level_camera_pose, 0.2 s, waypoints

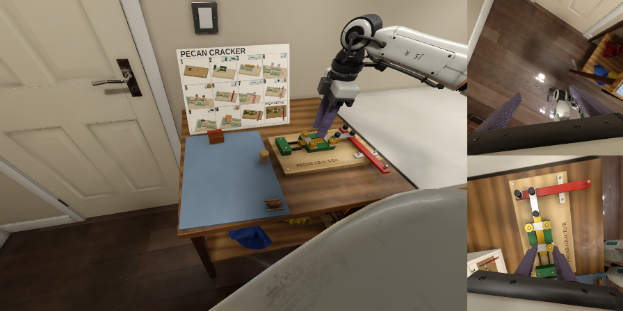R 276 345 453, 1 100 0, -12 0 -99, 40. L -440 255 -12, 0 100 0, 66 0 76, 128. Base. Head -29 46. Camera 445, 0 72 70, 100 0 0
R569586363501600500488500401040 L390564247500600500566500576128 B500500500 E500500

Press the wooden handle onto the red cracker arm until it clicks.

R557586359500600500488500401040
